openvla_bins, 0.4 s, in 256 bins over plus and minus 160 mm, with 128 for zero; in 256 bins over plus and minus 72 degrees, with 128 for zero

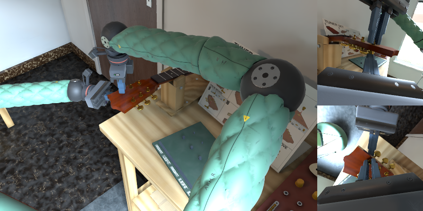R -127 -60 1038, 0 70 71, 3 -71 70, 9. L -136 -27 1078, 90 16 -41, -41 65 -64, 0. Base. Camera 1719, -1 -70 -71

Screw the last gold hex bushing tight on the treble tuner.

128 128 128 128 153 153 0 128 128 127 128 128 128 0 128 128 128
